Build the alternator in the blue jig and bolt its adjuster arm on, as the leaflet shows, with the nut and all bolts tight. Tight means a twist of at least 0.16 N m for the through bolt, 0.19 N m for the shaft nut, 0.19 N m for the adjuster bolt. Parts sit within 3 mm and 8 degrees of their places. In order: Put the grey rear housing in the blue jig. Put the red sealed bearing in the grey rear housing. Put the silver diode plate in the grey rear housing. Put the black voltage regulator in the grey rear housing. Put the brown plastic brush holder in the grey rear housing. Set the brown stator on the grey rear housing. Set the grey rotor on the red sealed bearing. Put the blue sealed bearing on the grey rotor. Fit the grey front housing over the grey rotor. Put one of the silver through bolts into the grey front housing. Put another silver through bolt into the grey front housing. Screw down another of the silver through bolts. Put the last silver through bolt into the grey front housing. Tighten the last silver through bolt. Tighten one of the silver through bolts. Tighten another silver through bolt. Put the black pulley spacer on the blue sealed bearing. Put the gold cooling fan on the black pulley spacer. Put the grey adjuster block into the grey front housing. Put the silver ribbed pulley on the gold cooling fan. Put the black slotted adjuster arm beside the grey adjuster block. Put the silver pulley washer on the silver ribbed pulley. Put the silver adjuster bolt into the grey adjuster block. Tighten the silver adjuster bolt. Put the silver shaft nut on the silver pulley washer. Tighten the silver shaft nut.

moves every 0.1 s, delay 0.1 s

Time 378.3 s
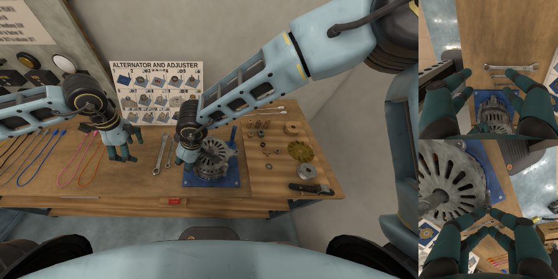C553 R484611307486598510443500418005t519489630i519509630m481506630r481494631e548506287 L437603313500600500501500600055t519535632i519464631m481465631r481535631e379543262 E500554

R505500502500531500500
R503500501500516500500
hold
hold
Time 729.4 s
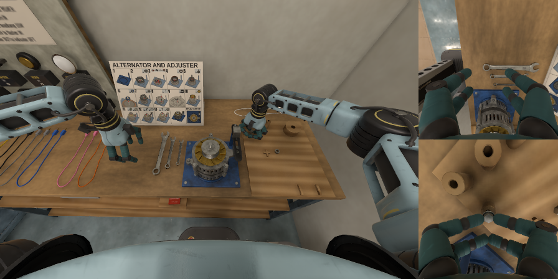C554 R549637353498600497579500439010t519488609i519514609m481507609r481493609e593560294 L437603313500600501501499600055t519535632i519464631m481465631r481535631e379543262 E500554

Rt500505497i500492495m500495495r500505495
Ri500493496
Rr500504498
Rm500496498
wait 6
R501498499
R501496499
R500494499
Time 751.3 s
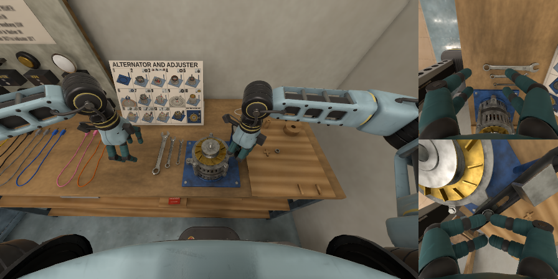C553 R530609314503600498571500570005t519490608i519510608m481508607r481492607e601548290 L437602313500600501501499600055t519535632i519464631m481465631r481535631e379543262 E500554

R490501495500571500500i500495497m500497499
R489501497500572500500t500504498i500494496m500497498r500503498
R488501499500573500500t500505498i500493496m500497498r500503498
R489501502500573500500i500492496m500496498r500504498
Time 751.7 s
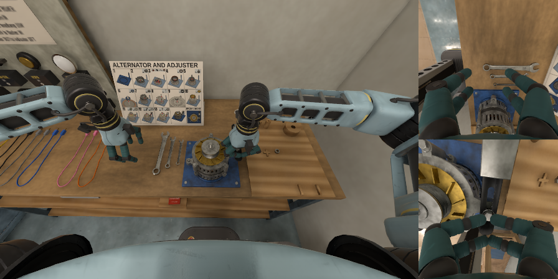C553 R527610313500600497600500501004t519490608i519510608m481506606r481493606e599549291 L437603313500600501501499600055t519535632i519464631m481465631r481535631e379543262 E500554

R490501504500570501500i500493496m500497498r500503498
R493501505500559501500t500504498m500498499r500502499e496499502
R496501504500544501500i500494497m500499499r500501499
R498501503500526500500t500503499i500495498
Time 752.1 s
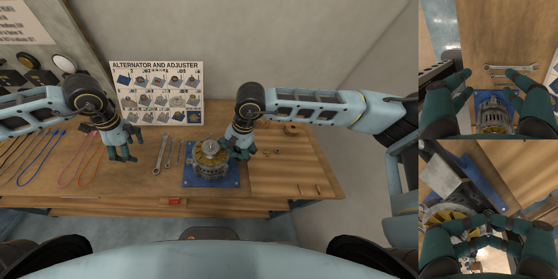C553 R523610314498600498571500430004t519490608i519511608m481506606r481494606e597549292 L437603313500600501501499600055t519535632i519464631m481465631r481535631e379543262 E500554

R499501501500513500500i500496498m500500499r500501500
Rt500502499m500501500r500500501
hold
hold
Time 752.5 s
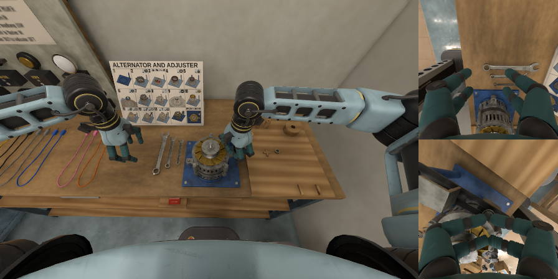C553 R522610315497600498553500415004t519490609i519511608m481507607r481493607e597548293 L437603313500600501501499600055t519535632i519464631m481465631r481535631e379543262 E500554

Ri500497498
Rt500501500i500498499
Rt500500501i500500501
Rt500498500i500502500m500502500r500498500
Rt500495500i500505500m500505500r500495500
Rt500493500i500507500m500507500r500492500
Rt500494501i500507501m500506502r500493501
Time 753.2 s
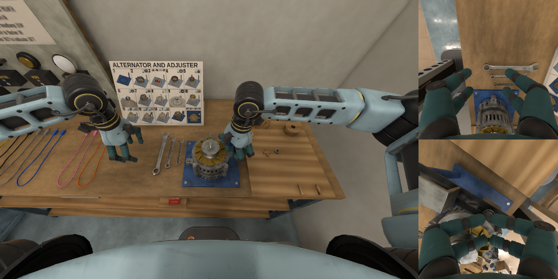C553 R522610315497600498553500415010t519487608i519513608m481510607r481490608e597549293 L437603313500600501501499600055t519535632i519464631m481465631r481535631e379543262 E500554

Ri500503501m500505502
Rt500499500r500497501
R501499498500495500500i500499500
R502499497500487500500
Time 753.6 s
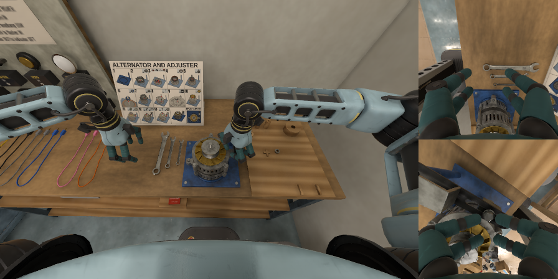C553 R522610315497600498553500415018t519483609i519518609m481516609r481485608e597549293 L437603313500600501501499600055t519535632i519464631m481465631r481535631e379543262 E500554

R504499495500472500500
R506499493500454500500
R509499492500439500500
R511499493500431500500
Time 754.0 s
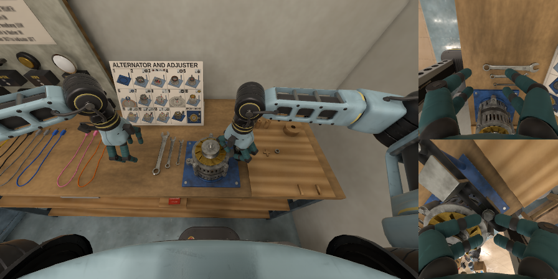C553 R524610313498600497579500439018t519483609i519517609m481516609r481484609e597549292 L437603313500600501501499600055t519535632i519464631m481465631r481535631e379543262 E500554

R512499496500427500500
R513499499500426500500e506499496
R513500502500426500500e506498496
R512500504500426500500e504497497
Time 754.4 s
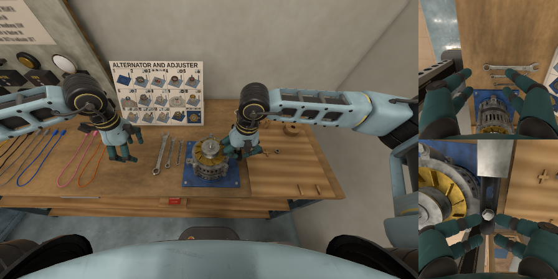C553 R527610313501600496599500517018t519483609i519517609m481516609r481484609e599549291 L437603313500600501501499600055t519535632i519464631m481465631r481535631e379543262 E500554

R509500505500435500500e503497498
R506500505500449500500
R504501503500466500500
R502501501500481500500
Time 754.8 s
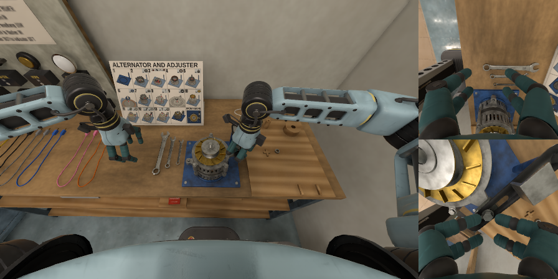C553 R530610314503600498565500576018t519483609i519517609m481516609r481484609e601548290 L437603313500600501501499600055t519535632i519464631m481465631r481535631e379543262 E500554

R501500500
hold
hold
hold
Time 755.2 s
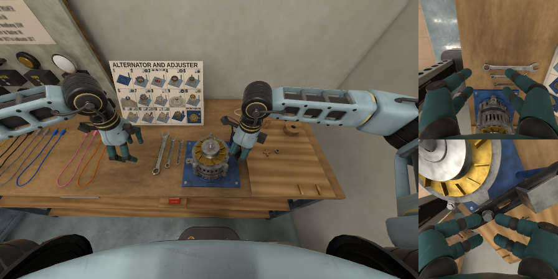C553 R530610315503600498556500583018t519483609i519517609m481516609r481484609e601548290 L437603313500600501501499600055t519535632i519464631m481465631r481535631e379543262 E500554

Rt500505500i500495500m500495500r500504500
hold
Ri500495500r500505500
Rt500505500i500495500m500495500r500505500
Rt500499500i500495500m500495500
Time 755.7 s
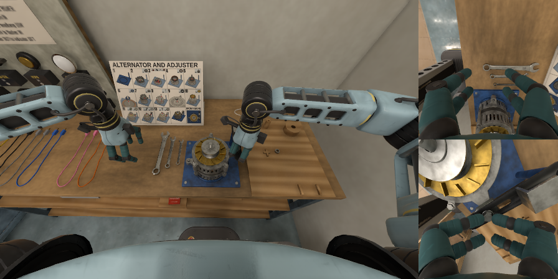C553 R530610315503600498556500583009t519487609i519512609m481512609r481488609e601548290 L437603313500600501501499600055t519535632i519464631m481465631r481535631e379543262 E500554

R501500498500502501500t500499500i500501500r500504500
R500501497500511500500i500501500m500495501r500505501
R499501495500523500500m500496500
R496500493500541500500t500503499i500495498m500497498r500503498
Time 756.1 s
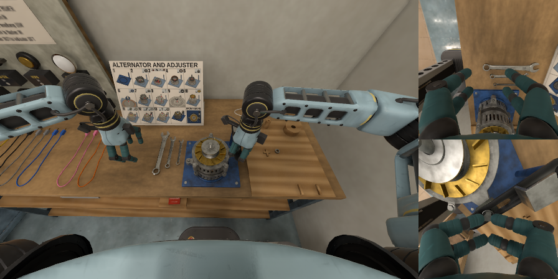C553 R530610314503600498561500579008t519487609i519512609m481507609r481493609e601548290 L437603313500600501501499600055t519535632i519464631m481465631r481535631e379543262 E500554

R494500492500557500500m500497497
R491501493500568500500i500494497r500503496
R489501495500572500500t500502499m500497497e495502504
R487501498500574500500t500502499i500495498m500496497r500504497e493500505
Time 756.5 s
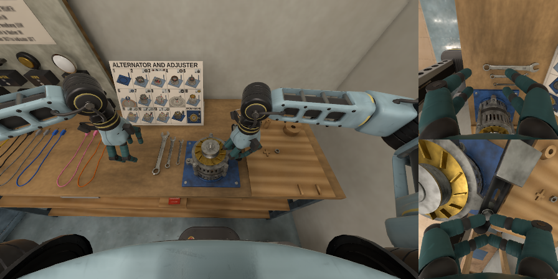C553 R528610313501600497596500528004t519489608i519509608m481506608r481493608e600549290 L437603313500600501501499600055t519535632i519464631m481465631r481535631e379543262 E500554

R487501500500575500500t500502499i500495498e493498505
R488501504499575500500t500503499i500494497m500495497r500505497
R489501506499572501500
R492501507500561501500t500504498i500493496m500494496r500506496
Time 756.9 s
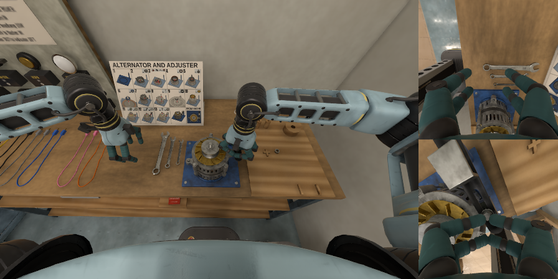C553 R524610313498600497584500446003t519489608i519509608m481505608r481494608e598549292 L437603313500600501501499600055t519535632i519464631m481465631r481535631e379543263 E500554

R495501506500547500500
R498501504500529500500t500505497i500492495m500493495r500507495
hold
R500501501i500490494m500492494r500508494
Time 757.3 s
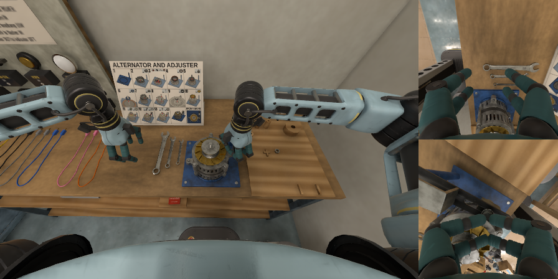C553 R522610315497600498546500411003t519490608i519509608m481505608r481494608e597549293 L437603313500600501501499600055t519535632i519464631m481465631r481535631e379543263 E500554

hold
Rt500506496i500489493m500491493r500509493
hold
Rt500503497i500494496m500495496r500505496
Rt500499500i500500499m500501500r500499500
Rt500498500i500502500m500502500r500498500
Rt500495500i500505500m500504500r500496500
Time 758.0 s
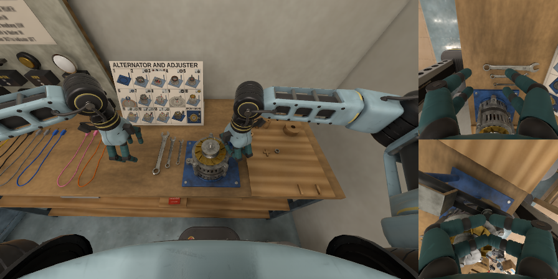C553 R522610315497600498545500411004t519489608i519509608m481506608r481493608e597549293 L437603313500600501501499600055t519535632i519464631m481465631r481535631e379543263 E500554

Rt500493501i500507501m500509500r500492500
Rt500496501i500508502m500509501r500492501
hold
Ri500502501
